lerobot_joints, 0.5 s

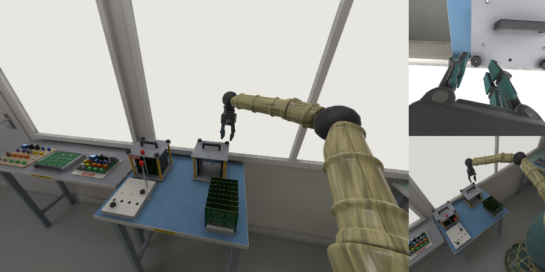R joints 111 42 65 70 108 86 -116, 909 -384 1098, 0 0 -100, 64 77 -1, 44. Torso joints 679. Base. Camera 138 -25 1554, 85 -23 -48, -26 -97 0
{"j1.pos": 110.7, "j2.pos": 42.1, "j3.pos": 65.2, "j4.pos": 70.1, "j5.pos": 107.8, "j6.pos": 85.8, "j7.pos": -116.3, "grip.pos": 39, "t1.pos": 678.6, "forward.pos": 0.0, "left.pos": 0.0, "turn_left.pos": 0.0}

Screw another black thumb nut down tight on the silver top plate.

{"j1.pos": 110.0, "j2.pos": 42.2, "j3.pos": 65.9, "j4.pos": 70.1, "j5.pos": 107.3, "j6.pos": 85.8, "j7.pos": -127.2, "grip.pos": 39, "t1.pos": 678.7, "forward.pos": 0.0, "left.pos": 0.0, "turn_left.pos": 0.0}
